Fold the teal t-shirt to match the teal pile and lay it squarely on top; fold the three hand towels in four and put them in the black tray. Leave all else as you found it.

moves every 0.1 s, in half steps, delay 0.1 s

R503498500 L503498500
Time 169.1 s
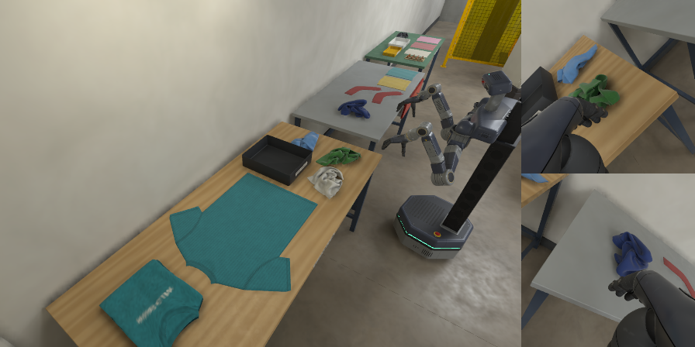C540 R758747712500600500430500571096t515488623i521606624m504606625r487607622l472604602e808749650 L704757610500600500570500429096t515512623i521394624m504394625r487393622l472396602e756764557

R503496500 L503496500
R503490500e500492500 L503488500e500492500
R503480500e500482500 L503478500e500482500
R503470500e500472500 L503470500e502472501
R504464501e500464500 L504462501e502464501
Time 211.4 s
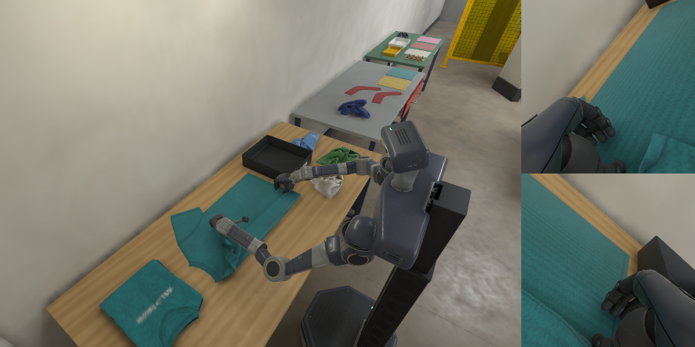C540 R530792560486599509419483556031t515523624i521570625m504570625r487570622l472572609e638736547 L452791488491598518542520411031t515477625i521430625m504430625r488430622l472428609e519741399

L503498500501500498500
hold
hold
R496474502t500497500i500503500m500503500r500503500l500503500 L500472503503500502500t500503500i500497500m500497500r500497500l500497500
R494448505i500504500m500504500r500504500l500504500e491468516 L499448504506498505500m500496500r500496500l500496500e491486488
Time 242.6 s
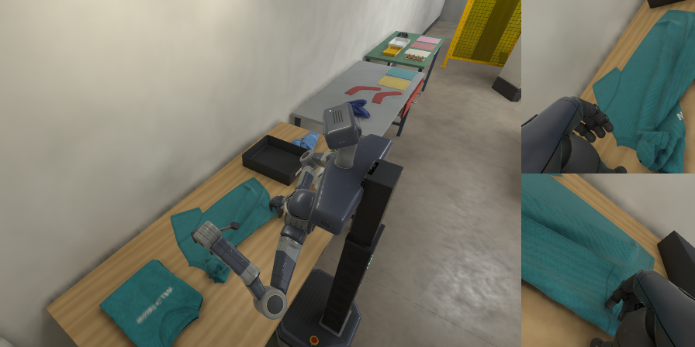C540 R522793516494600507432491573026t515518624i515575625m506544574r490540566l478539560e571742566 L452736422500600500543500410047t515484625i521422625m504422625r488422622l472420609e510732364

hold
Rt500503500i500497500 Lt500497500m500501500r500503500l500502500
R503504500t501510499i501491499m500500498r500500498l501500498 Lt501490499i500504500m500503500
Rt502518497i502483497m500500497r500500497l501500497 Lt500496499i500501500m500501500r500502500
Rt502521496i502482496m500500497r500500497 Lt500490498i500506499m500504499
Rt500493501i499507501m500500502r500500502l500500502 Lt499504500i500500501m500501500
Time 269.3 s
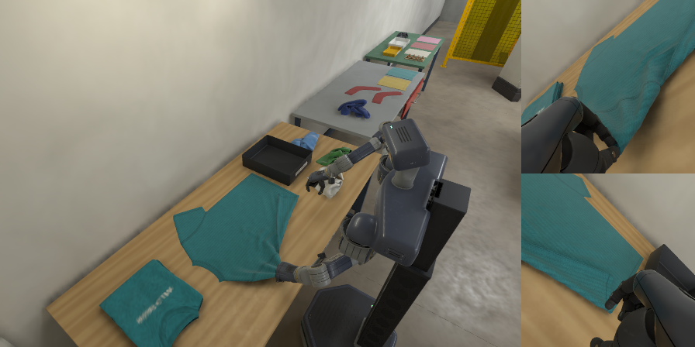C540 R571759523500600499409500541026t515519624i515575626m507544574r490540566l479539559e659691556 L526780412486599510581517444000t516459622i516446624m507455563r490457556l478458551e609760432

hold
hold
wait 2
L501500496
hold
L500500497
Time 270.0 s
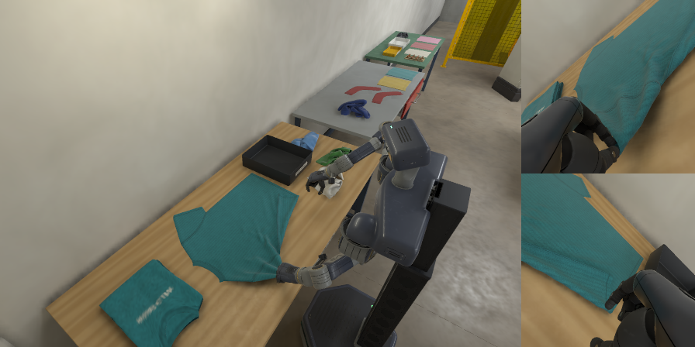C540 R571759523500600499409500541026t515519624i515575626m507544574r490540566l479539559e659691556 L527780411486599510581517444000t516459622i516446624m507455563r490457556l478458551e610760432

hold
hold
L495482504498502499500
L488464509497504498500
L484458511498506496500
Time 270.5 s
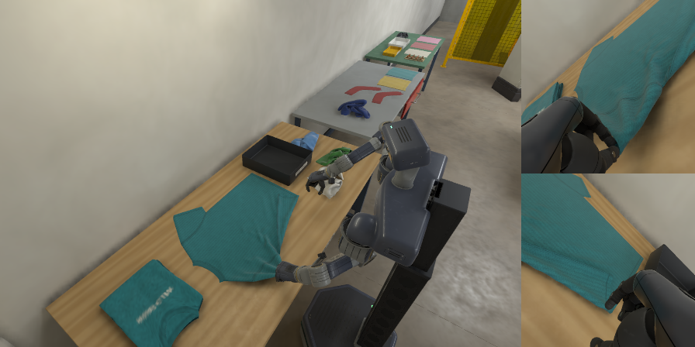C540 R571759523500600499409500541026t515519624i515575626m507544574r490540566l479539559e659691556 L526778412487599509580516443000t516459622i516446624m507455563r490457556l478458551e609761430

L482456514496506495500
L477454517495506494500
L473456519498508493500
L469460521498508493500
L465462526496506495500
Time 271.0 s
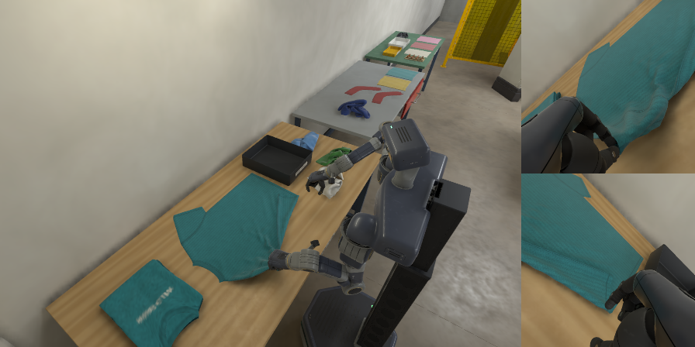C540 R571759523500600499409500541026t515519624i515575626m507544574r490540566l479539559e659691556 L519766417493600506577509437000t516459622i516446624m507455563r490457556l478458551e594773405

L461466528496504495500
L457468530498504496500
L452472534498504496500e392464431
L452476534498504496500e403460456
L453480532498504499500e418464478
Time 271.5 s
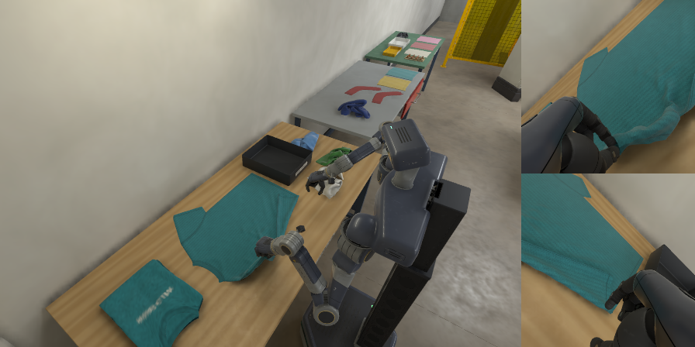C540 R571759523500600500409500541026t515519624i515575626m507544574r490540566l479539559e659691556 L507757426498600501574502433000t516459622i516446624m507455563r490457556l478458551e563769376

L456482532498504499500
L459486531498504499500
L461490528498504499500
L465494523498504499500
L470496520
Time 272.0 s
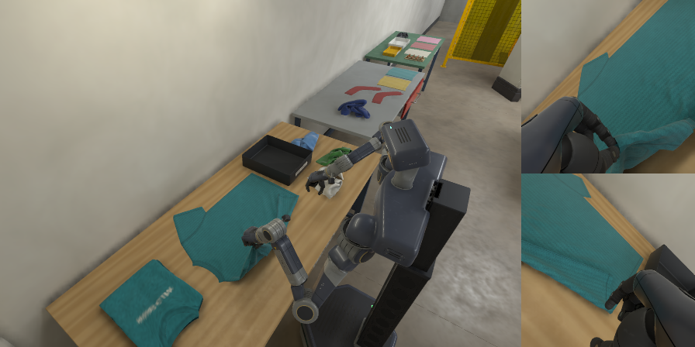C540 R571759523500600500409500541026t515519624i515575626m507544574r490540566l479539559e659691556 L497754434500600499572499431000t516459622i516446624m507455563r490457556l478458551e543759374

L483498512500500500500
hold
L501498498
hold
hold
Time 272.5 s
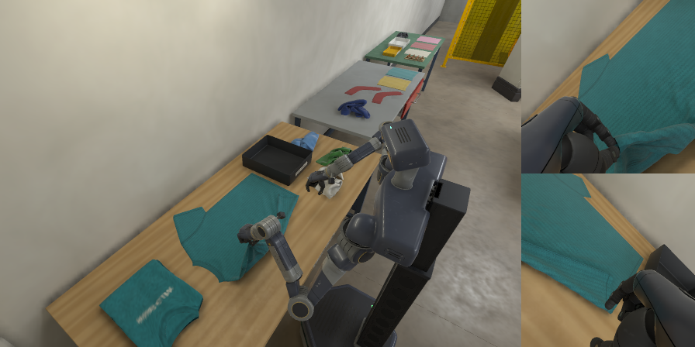C540 R571759523500600500409500541026t515519624i515575626m507544574r490540566l479539559e660691556 L492753437501600499571498430000t516459622i516446624m507455563r490457556l478458551e539757375

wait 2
L490500507500502500500
L478500516498502499500
L472500521498502499500
L469502521498504499500
L466506525498504496500
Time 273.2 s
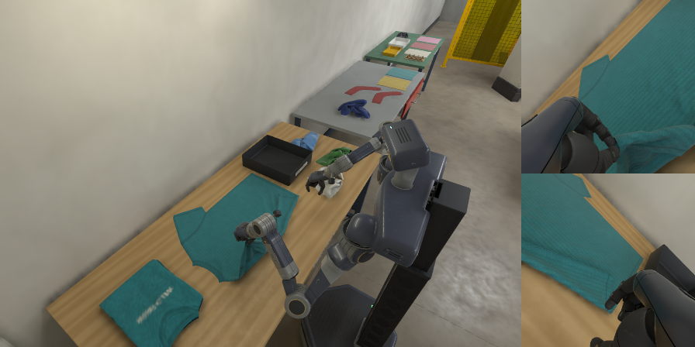C540 R571759523500600500409500541026t515519624i515575626m507544574r490540566l479539559e659691556 L489754440502600498571497429000t516459622i516446624m507455563r490457556l478458551e536755376

L465506526
L463508525498504499500e473476512
L462510527497504498500
L461514528497504498500
L460518530498504499500
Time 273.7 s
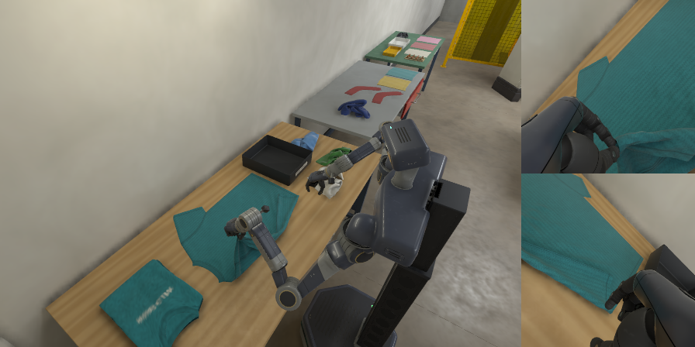C540 R571759523500600500409500541026t515519624i515575626m507544574r490540566l479539559e660691556 L478756448505600495568493427000t516459622i516446624m507455563r490457556l478458551e528749380

L461522528498504499500
L462524527497504498500
L464528528496504499500
L465532526497504500500
L467536523497504498500
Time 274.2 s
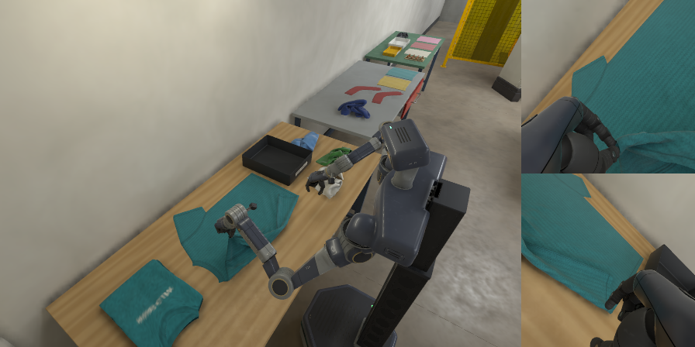C540 R571759523500600500409500541026t515519624i515575626m507544574r490540566l479539559e660691556 L466763456508599491564488424000t516459622i516446624m507455563r490457556l478458551e523744388

L469538521497504498500
L474540518498504499500
L479540514498504499500
L484540511496504499500
L488540509496504499500
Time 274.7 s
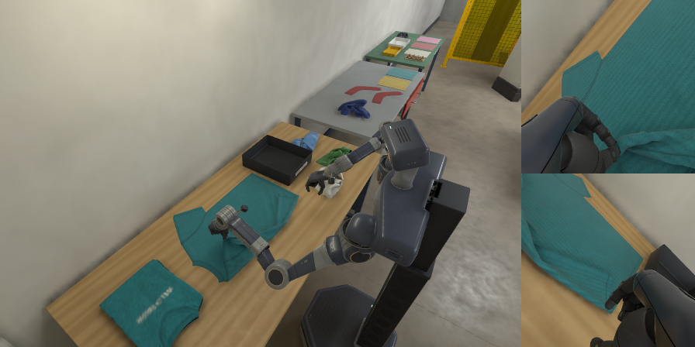C540 R571759523500600500409500541026t515519624i515575626m507544574r490540566l479539559e660691556 L458774462510599488561484422000t516459622i516446624m507455563r490457556l478458551e520741395

L491540508497504498500
L492538507498504499500e495494514
L495534504498504499500
L497530500
L500518500
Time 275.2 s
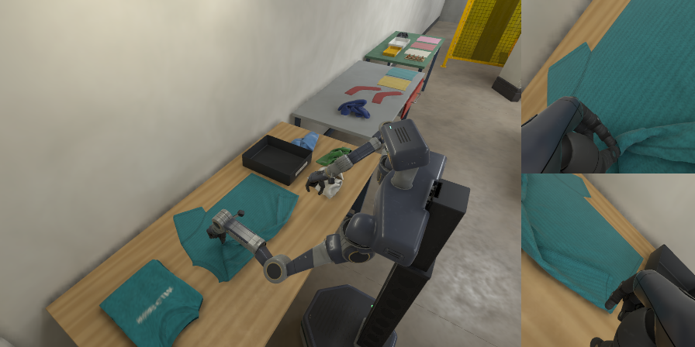C540 R571759523500600500409500541026t515519624i515575626m507544574r490540566l479539559e660691556 L455785464512598484557480420000t516459622i516446624m507455563r490457556l478458551e519740399

L501506498500500500500
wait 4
L503498500
hold
L504498498
hold
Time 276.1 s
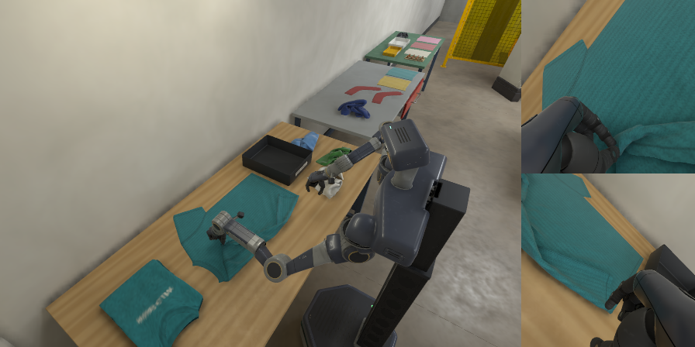C540 R571759523500600500409500541026t515519624i515575626m507544574r490540566l479539559e660691556 L455788465512598484557480420000t516459622i516446624m507455563r490457556l478458551e519740400

hold
hold
R475500516500496500500
R449504534500492500500t500501500i500499500
R433510542500488500500e457502507
